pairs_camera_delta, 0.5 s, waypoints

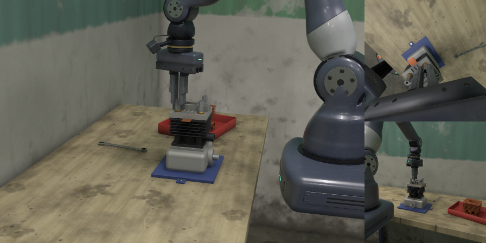R -10 -56 1238, -4 96 28, -85 -17 49, 12. Base. Camera 1238, 3 -96 -27

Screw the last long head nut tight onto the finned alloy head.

position x=+0 y=+0 z=+1 rotation rx=+0.0 ry=+0.8 rz=+0.1 grip=+14 | base forward=+0 left=+0 turn_left=+0.0
